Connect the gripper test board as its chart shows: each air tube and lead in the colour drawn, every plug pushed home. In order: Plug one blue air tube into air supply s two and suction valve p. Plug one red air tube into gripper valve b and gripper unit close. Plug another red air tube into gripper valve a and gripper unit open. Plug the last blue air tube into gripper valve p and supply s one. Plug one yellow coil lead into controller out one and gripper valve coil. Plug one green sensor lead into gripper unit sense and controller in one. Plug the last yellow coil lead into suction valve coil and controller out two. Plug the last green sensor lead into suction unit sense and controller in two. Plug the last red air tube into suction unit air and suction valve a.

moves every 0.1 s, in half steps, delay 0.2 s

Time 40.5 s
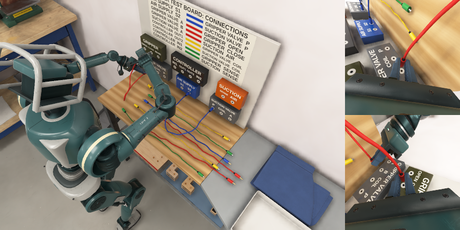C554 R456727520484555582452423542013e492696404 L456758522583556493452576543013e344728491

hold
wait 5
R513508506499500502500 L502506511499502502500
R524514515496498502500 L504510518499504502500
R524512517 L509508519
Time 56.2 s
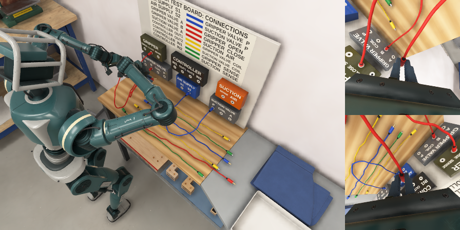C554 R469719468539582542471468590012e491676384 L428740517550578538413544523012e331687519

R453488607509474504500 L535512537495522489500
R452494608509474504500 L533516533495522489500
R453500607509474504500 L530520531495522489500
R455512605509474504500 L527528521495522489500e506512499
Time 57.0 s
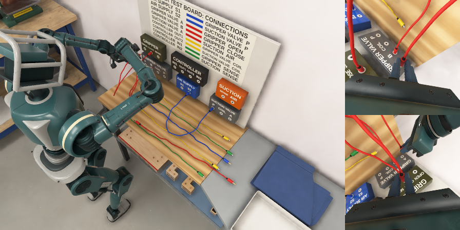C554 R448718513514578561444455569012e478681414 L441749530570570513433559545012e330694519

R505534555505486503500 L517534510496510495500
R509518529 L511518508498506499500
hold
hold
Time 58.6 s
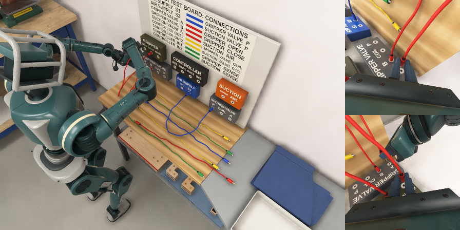C554 R446728531501575566436450558012e471689423 L445758532575567500443564551012e333703519

hold
hold
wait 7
R510504503 L504506512
R518508506 L507510525498502499500
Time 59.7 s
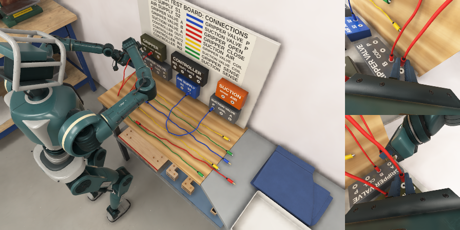C554 R446728531501575566436450558012e471689423 L445758532575567500443564551012e333703519

R519506508499500502500 L510508524
R515502510 L512502518
R510498510 L512498511
R507500510 L509500509
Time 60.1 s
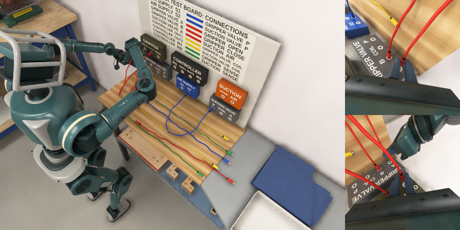C554 R449729532501575566436450558012e471690423 L447760536575566499443565551012e335705519

R507500510 L506500509
R509500509 L507500510
R509498509 L510500510
R509500509 L509500509
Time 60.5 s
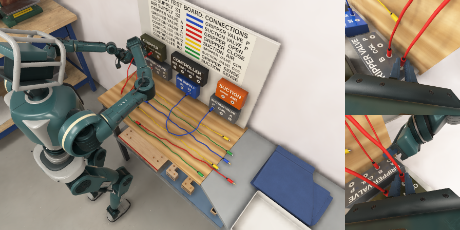C554 R451729534501575566436450558012e469691425 L448759538575566499443565551012e337706518

L505500506
hold
hold
hold
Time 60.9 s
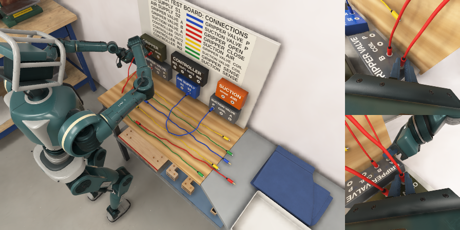C554 R452729535500575566436450558012e468691426 L450759539575566499444565551012e339707518

R509502509 L507500510
R514502515 L514500515
R517502517 L516500519
R517502517 L516500519
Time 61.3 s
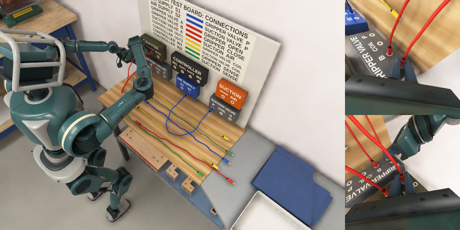C554 R453729536500575566436450558012e468691426 L450759540575566498444565551012e340707518

R516502516 L514500518
hold
hold
R505502503 L504500505
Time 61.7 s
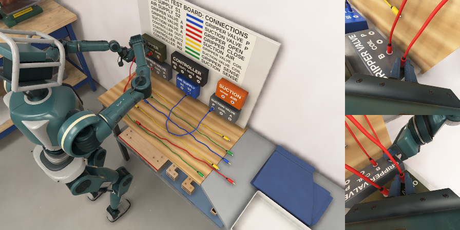C554 R454729537500576565436450558012e466692428 L452759541574567498443565551012e342708517

R500502497 L498500499e492486504
L497500498e492486504
Le494494501
hold
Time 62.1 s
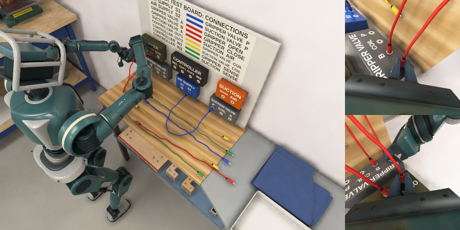C554 R454729537500575566436450558012e467691427 L452759541575566499444565551012e342707518

hold
R500500497
R500500497498500499515 L497500498499500502514
R500500497498500499512 L497500498500500503512
hold
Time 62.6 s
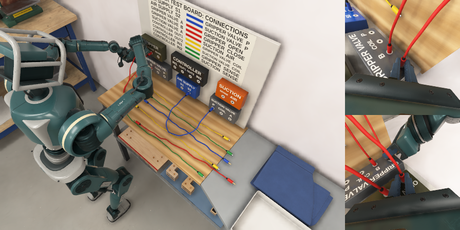C554 R454729537501575566436450558012e467691427 L452759541575566499444565551012e341707518

L500500500500500500500
hold
hold
hold
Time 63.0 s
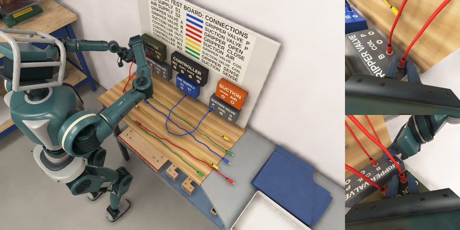C554 R454729537501575566435450558024e467691427 L451759541574567499443564551024e341706518

hold
hold
R499500502
R497498500
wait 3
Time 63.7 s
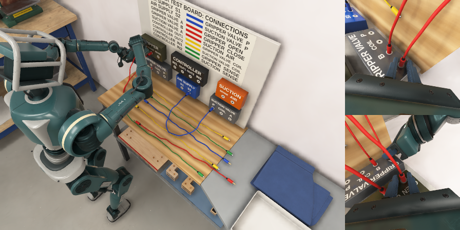C554 R454729537501576566436450558024e467691427 L451760541575567499443564551024e341706518

R500480483 L482482502
R501460461500504500500 L462458502502496501500
R508448437498514496500 L456428503505486506500
R516454418493524493500 L464410499507476510500
